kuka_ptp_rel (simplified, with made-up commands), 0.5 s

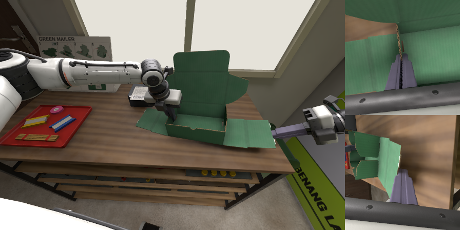R joints 77 62 -85 77 134 -71 6, 512 -259 60, 5 74 -67, -4 -67 -74, 0. L joints 93 37 -99 99 81 -66 62, 540 115 41, 28 -17 -94, -6 -99 15, 2. Torso joints 269. Base. Camera 148 19 460, 69 17 -71, 24 -97 0

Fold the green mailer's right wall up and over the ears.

R: PTP_REL {A1 1.90, A2 -0.75, A3 0.58, A4 3.34, A5 -1.33, A6 1.13, A7 4.96}
R: GRIP(0.4)
L: PTP_REL {A1 1.62, A2 -5.37, A3 -1.75, A4 -1.48, A5 -2.36, A6 -5.30, A7 3.14}
L: GRIP(0.3)
